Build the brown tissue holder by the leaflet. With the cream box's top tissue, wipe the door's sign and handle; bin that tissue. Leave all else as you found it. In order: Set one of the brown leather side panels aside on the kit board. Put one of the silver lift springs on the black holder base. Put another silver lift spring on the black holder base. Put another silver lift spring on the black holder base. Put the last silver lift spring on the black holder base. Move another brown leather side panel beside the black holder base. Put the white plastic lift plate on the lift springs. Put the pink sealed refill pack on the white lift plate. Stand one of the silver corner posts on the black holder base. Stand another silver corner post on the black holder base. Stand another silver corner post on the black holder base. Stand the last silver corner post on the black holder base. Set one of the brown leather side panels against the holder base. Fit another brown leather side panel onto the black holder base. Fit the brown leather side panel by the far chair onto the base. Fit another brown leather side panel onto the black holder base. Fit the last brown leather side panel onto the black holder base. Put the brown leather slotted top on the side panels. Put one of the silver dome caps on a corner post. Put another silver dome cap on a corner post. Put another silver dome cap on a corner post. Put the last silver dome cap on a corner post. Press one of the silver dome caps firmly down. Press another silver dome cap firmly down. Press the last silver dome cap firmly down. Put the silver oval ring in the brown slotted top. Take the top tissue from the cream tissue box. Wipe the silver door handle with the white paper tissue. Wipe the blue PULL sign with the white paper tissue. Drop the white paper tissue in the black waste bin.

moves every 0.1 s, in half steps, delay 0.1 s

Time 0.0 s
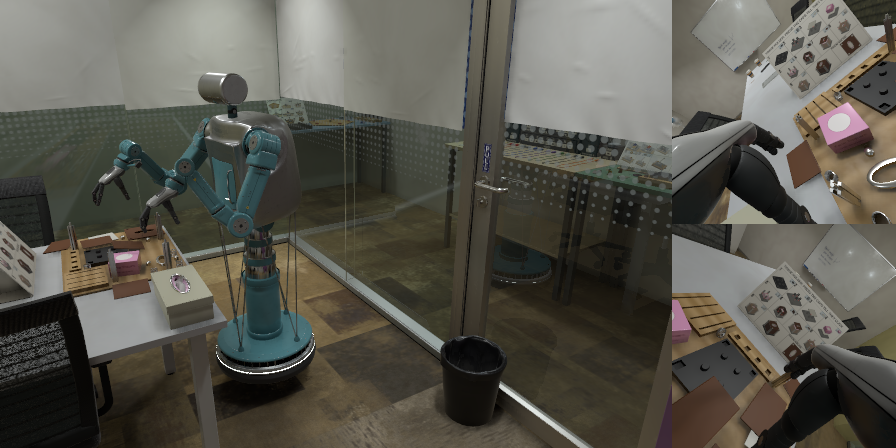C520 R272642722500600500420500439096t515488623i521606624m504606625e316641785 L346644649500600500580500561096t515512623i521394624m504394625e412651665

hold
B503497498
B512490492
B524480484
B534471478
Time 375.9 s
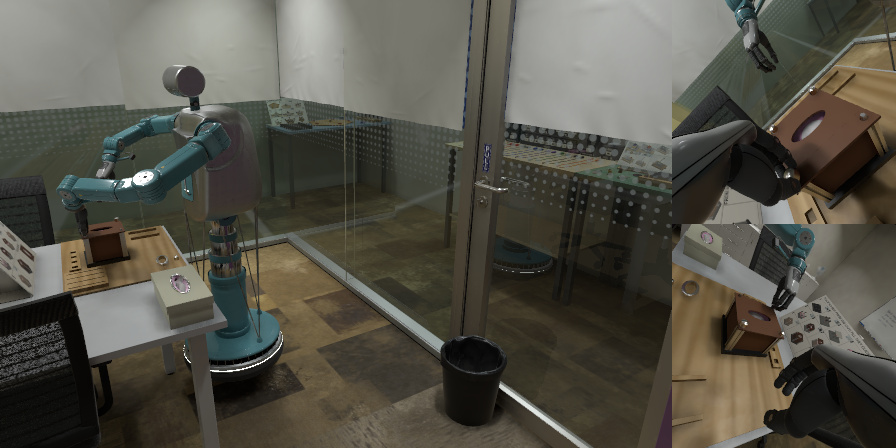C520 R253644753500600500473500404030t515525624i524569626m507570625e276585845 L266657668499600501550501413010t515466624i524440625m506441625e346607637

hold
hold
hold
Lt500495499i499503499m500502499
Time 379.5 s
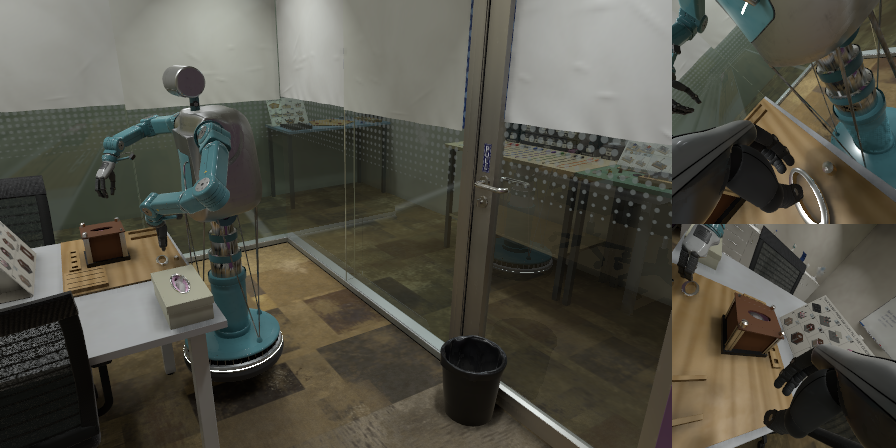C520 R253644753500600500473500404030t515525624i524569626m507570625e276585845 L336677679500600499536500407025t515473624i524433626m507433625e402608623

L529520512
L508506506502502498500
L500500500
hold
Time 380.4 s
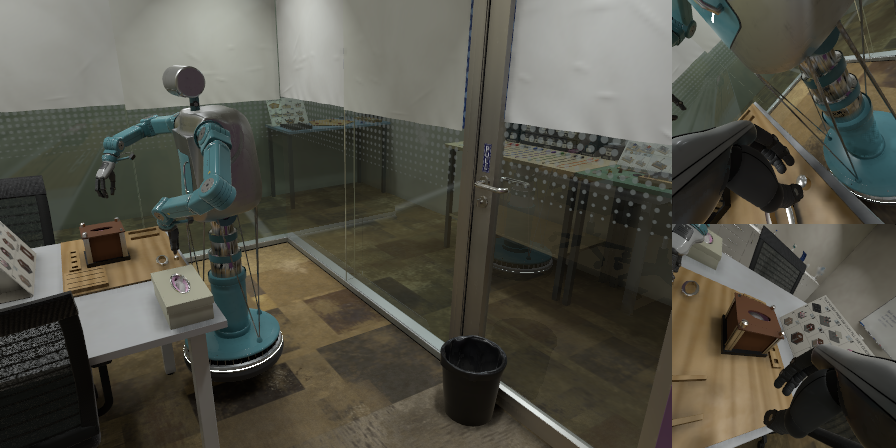C520 R253644753500600500473500404030t515525624i524569626m507570625e276585845 L343681682500600500534500406025t515473624i524433626m507433625e406608623

L500536500e492512504
L500528500e492508502
L500516500
hold
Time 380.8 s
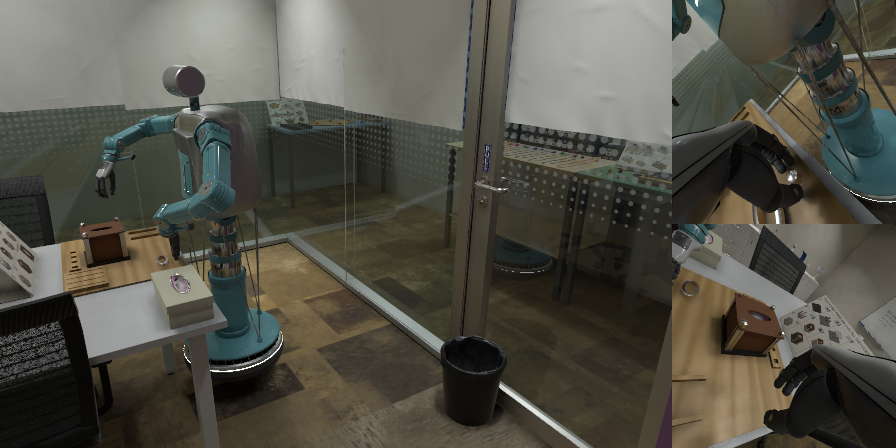C520 R253644753500600500473500404030t515525624i524569626m507570625e276585845 L344688682500600500534500406025t515473624i524433626m507433625e404611624

hold
L500500500498500500500t500497500i500504500m500503500
Lt500495500i500506500m500505500
Lt500495500i500506500m500505500
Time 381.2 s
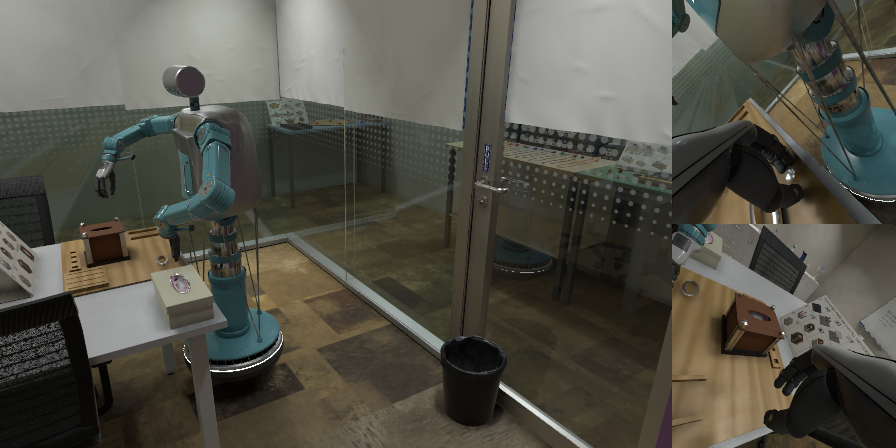C520 R253644753500600500473500404030t515525624i524569626m507570625e276585845 L343689682500600500534499406022t515472624i524434626m507435625e404611625

Lt500496500i500507499m500505500
Lt500496500i500507500m500505500
Lt500496500i500506500m500505500
Lt500501500i499500500m500505500
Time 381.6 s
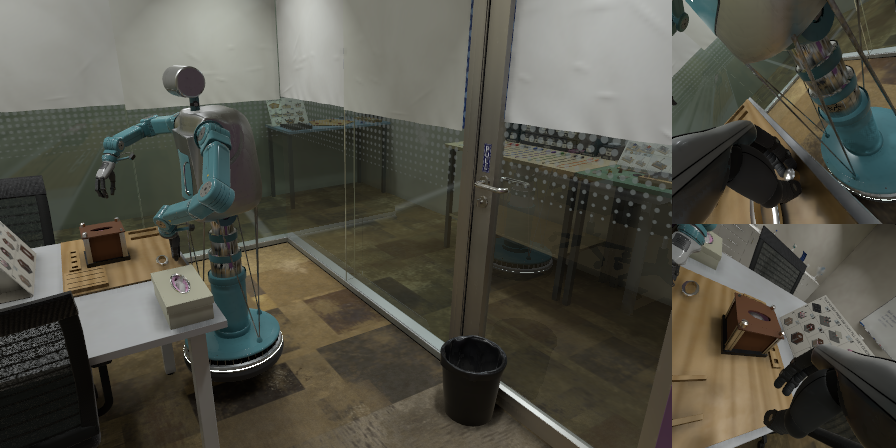C520 R253644753500600500473500404030t515525624i524569626m507570625e276585845 L343689682500600499534499406013t515468625i524440626m507440625e404611624

L500498500t501495499i499503499m500501499
L490478501500498500500t501491497i499505498m499502498
L472454502t501488497m499502498
L448440503500494500500t501491497
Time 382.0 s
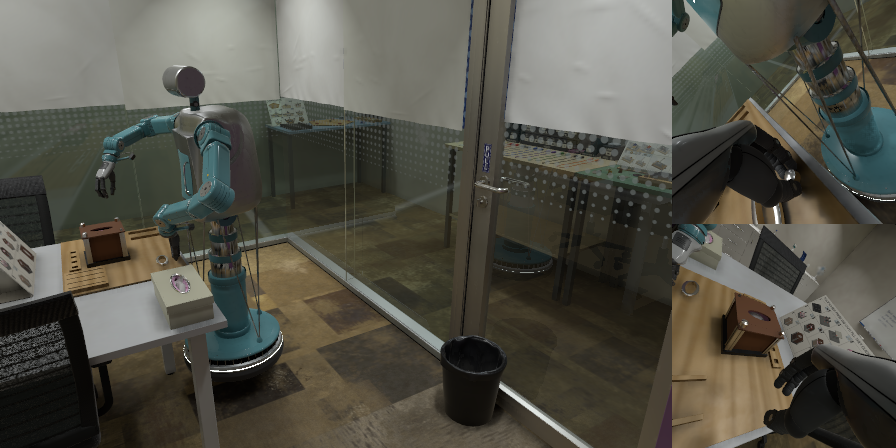C520 R253644753500600500473500404030t515525624i524569626m507570625e276585845 L343687682500600499534499406011t515468625i524442626m507442625e404611624

L428436504500492500500
L416434505500492500500t501493498
L414434505500492500500
L414434505500492500500i498506498
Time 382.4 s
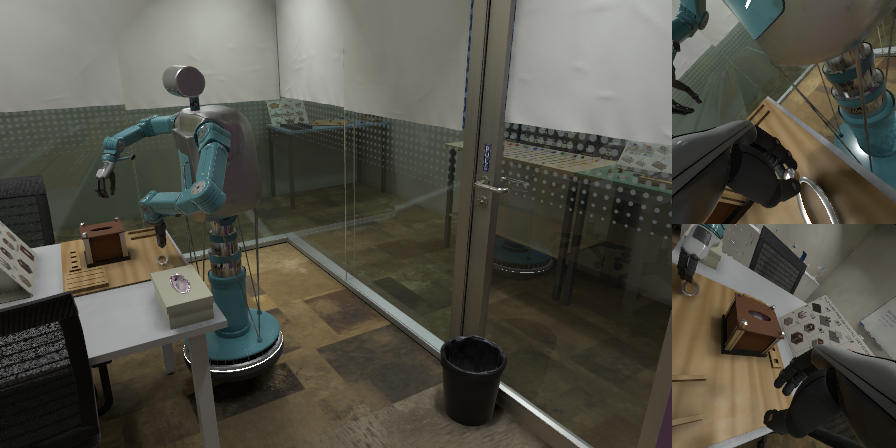C520 R253644753500600500473500404030t515525624i524569626m507570625e276585845 L329674682500600499539499408010t515467624i525441626m506442625e395611623

L414434505500492500500t501492498
L414434505500490500500m500503499
L416434505500490502500
L416436505500492502500
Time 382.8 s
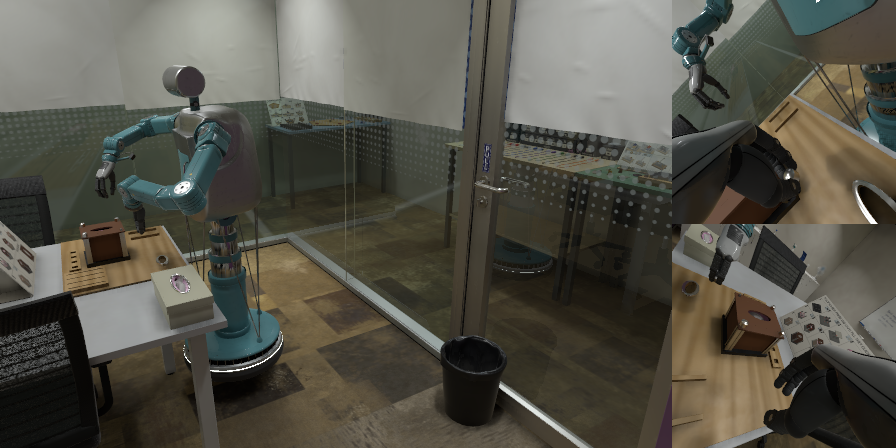C520 R253644753500600500473500404030t515525624i524569626m507570625e276585845 L308658683500600499546499411010t515467624i524442626m506442625e376611625

L422446504500492500500t501491498
L440480503500494500500
L462514502t501490497m500504498e473500512
L484520501500498502500i499507498
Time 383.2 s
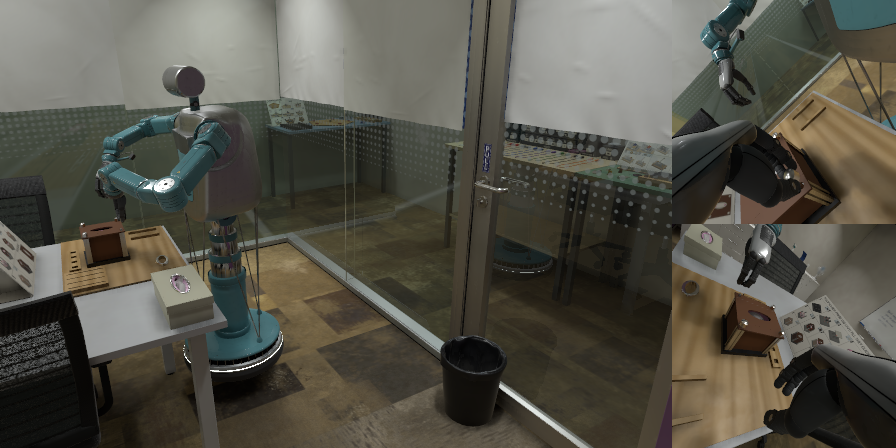C520 R253644753500600500473500404030t515525624i524569626m507570625e276585845 L295649684500600500550499413010t515467624i524442626m506442625e366610627

hold
hold
hold
L500510498500500496500
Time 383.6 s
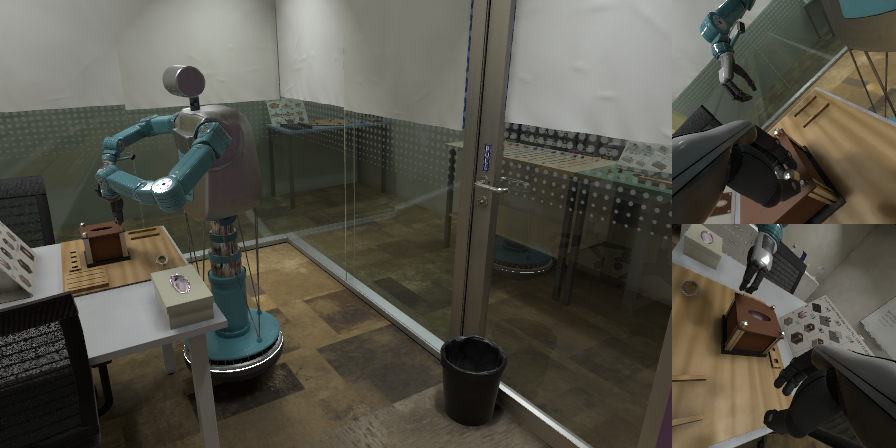C520 R253644753500600500473500404030t515525624i524569626m507570625e276585845 L293652684500600500550500414009t515467624i524442626m506442625e365610628

L500518496502500492500
L500518498
L500514500
L500510500
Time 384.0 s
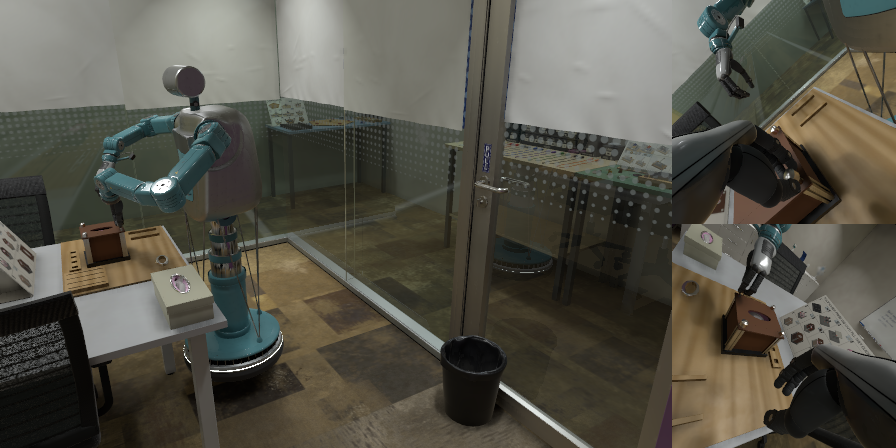C520 R253644753500600500473500404030t515525624i524569626m507570625e276585845 L293655684503600500550499414009t515467624i524442626m506442625e364612629

hold
L500506500
L502506500
L502506500500502498500
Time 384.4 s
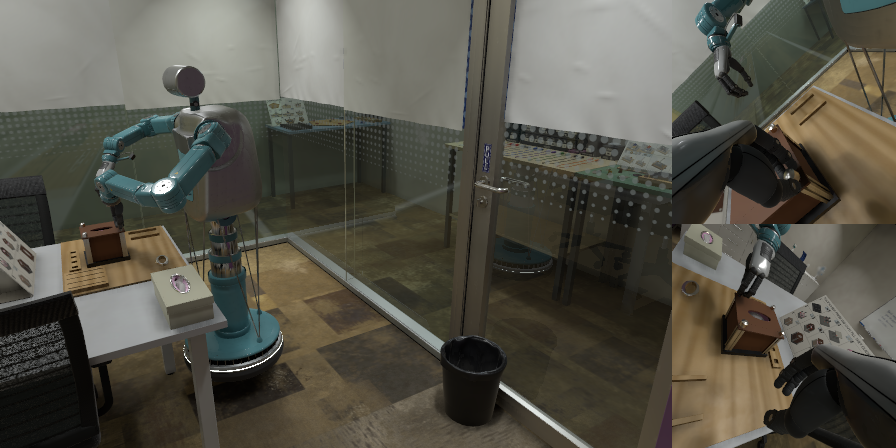C520 R253644753500600500473500404030t515525624i524569626m507570625e276585845 L293656684503600500550499414009t515467624i524442626m506442625e364612629

L500506500
L498504500500500500500
hold
Lt500490497i498507497m500503499
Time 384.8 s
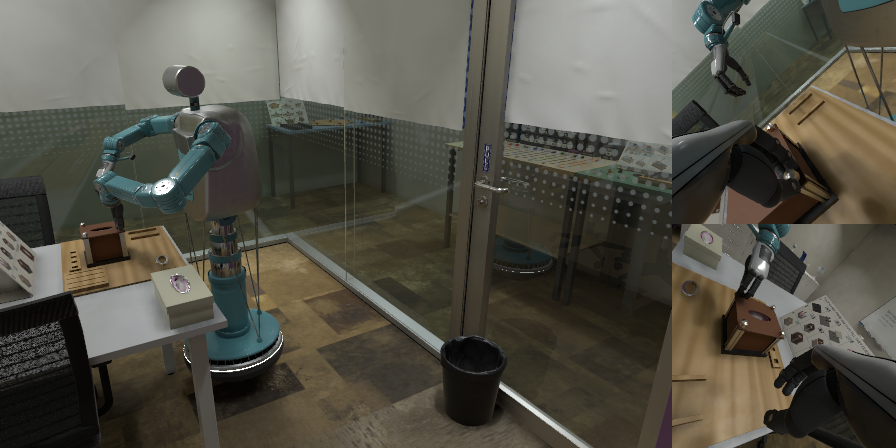C520 R253644753500600500473500404030t515525624i524569626m507570625e276585845 L293658684504600500550498413009t515467624i524442626m506442625e364612629

hold
Lt501492498i499505498m500502499
Lt501497500i500501500m500501500
Lt501501500i500499501m500500499
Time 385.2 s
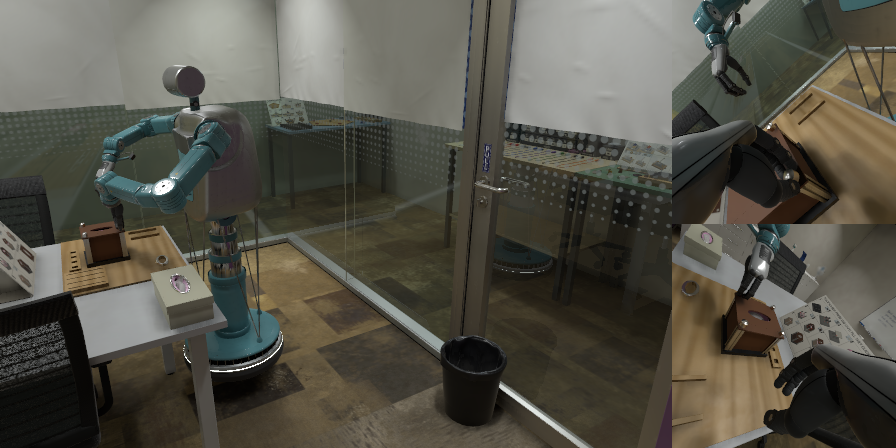C520 R253644753500600500473500404030t515525624i524569626m507570625e276585845 L293657684504600500550498413010t514467624i524442626m506442625e364612629

Lt501501500i500498500m500499500
Lt500502500i500498500m500498500
Lt500502500i500498500m500497500
Lt500505500i500493500m500494500
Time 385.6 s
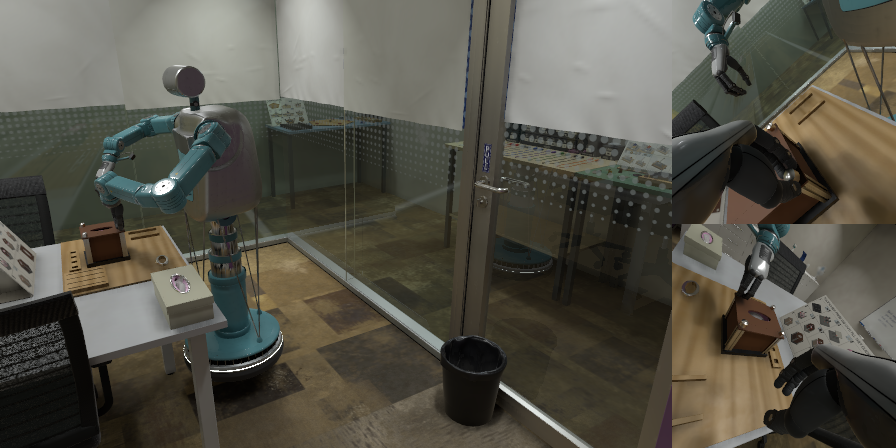C520 R253644753500600500473500404030t515525624i524569626m507570625e276585845 L293657684504600500550498413014t515469625i524440626m506441625e364612629

Lt500508500i500491499m500492500
Lt501505499m500493500
Lt501503500
hold
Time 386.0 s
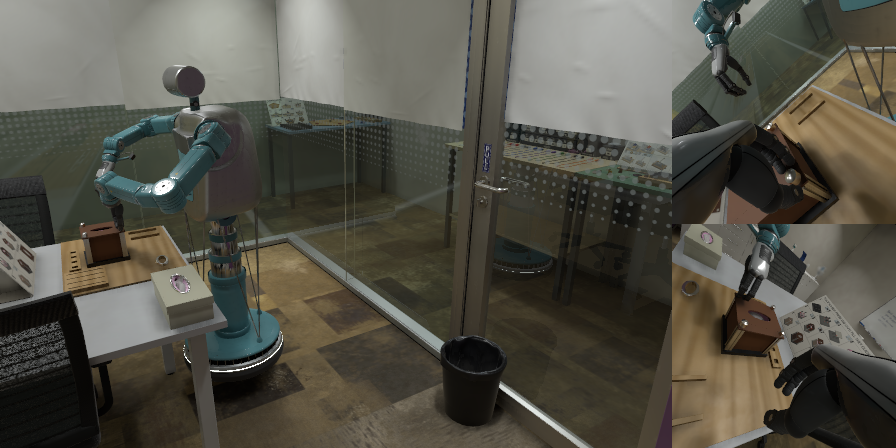C520 R253644753500600500473500404030t515525624i524569626m507570625e276585845 L293657684504600500550498413028t515475624i524432625m506433625e364612629

hold
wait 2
L502476500
L502454500
L500454500498500504500
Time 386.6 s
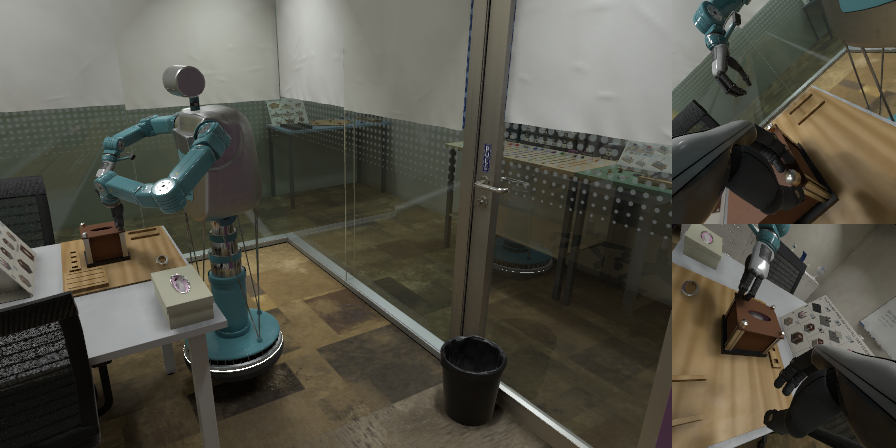C520 R253644753500600500473500404030t515525624i524569626m507570625e276585845 L293656684504600500550498413030t515476625i524430625m506431625e364612629

L498468500498500506500
L500484500500500506500
hold
hold
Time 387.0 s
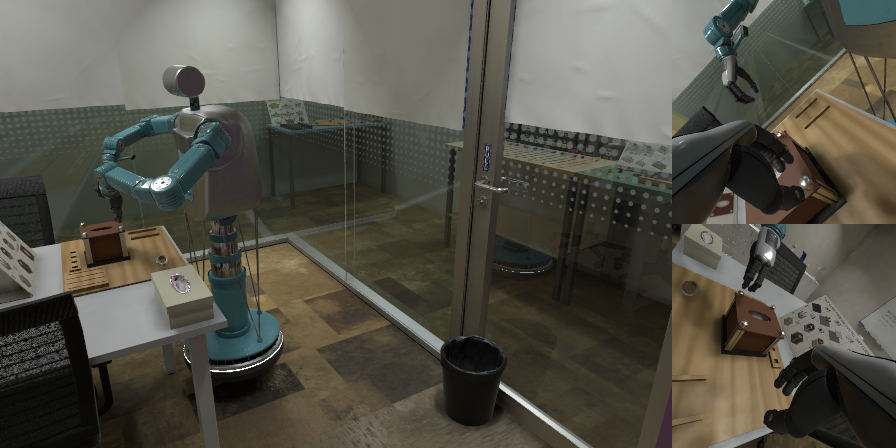C520 R253644753500600500473500404030t515525624i524569626m507570625e276585845 L293648684500600500550500413030t515476625i524430625m506431625e364609627

hold
Lt504498500i500496501m500499501
Lt527486498i501480501m501486504
Lt547466486i502452491m500460503
Lt547448469i502441479m499431487
